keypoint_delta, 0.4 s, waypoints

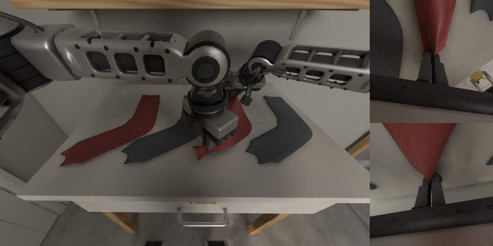R 199 262 477, 1 80 60, -100 1 0, 4. L 60 261 219, 15 98 10, 55 0 -83, 4. Base. Head 0 41. Camera 1104, 0 66 75, 100 0 0

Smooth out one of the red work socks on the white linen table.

R497457480504492508495492509 L497453485501499497496499504 B500500500
